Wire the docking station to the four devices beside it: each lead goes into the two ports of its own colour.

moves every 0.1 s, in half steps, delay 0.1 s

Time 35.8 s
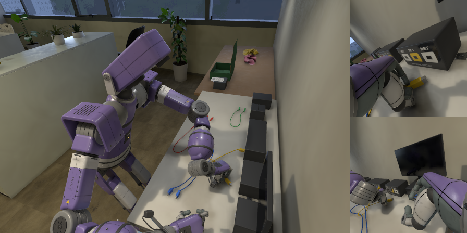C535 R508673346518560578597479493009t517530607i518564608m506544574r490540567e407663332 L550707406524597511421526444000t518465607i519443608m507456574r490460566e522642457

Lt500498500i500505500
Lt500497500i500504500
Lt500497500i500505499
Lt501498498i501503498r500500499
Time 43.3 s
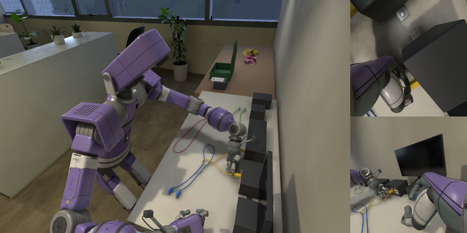C535 R508673346518560578597479493009t517530607i518564608m506544574r490540567e407663332 L558699404466531411489405472000t516462606i519448609m507455562r490457556e520654495

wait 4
Lt504483489i504517486m500500501
Lt503492495i502506493m500500504r500502504
Lt501503499i499493497m499501509r500502507
Lt501508501i499489499m499500508r500501507
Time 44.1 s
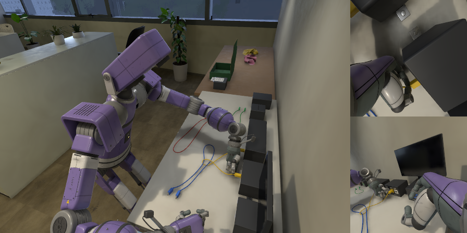C535 R508673346518560578597479493009t517530607i518564608m506544574r490540567e407663332 L558699404466530411488405472000t517462606i520447608m507456565r490458558e520654495

Lt500509502i498488500m500500506r500501506
Lt500506501i498489501m500500502
Lt500501500i498490501m500500502
Li498491501
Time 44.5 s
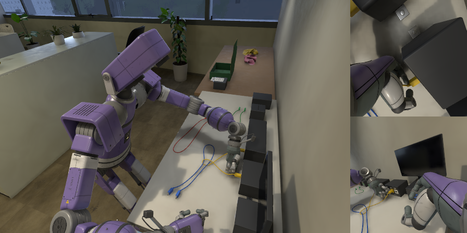C535 R508673346518560578597479493009t517530607i518564608m506544574r490540567e407663332 L558697403466531411488405472008t518470607i518438607m506456573r490460566e520654495

L500510506
Li498492501
L503506520m500501501e499496515
L505498541e498492533
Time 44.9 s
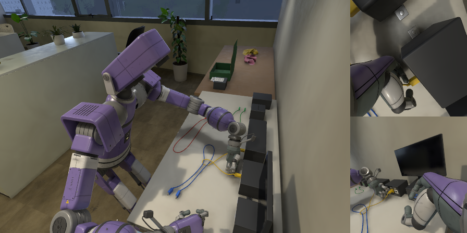C535 R508673346518560578597479493009t517530607i518564608m506544574r490540567e407663332 L558697404466531411487405471009t518470607i518435607m506456574r490460566e520653496

L499490548499504498500i498494501e497490542
L487482533502512489500i499497501
L477478513505520479500i500502501
L473482502507522474500i501505500
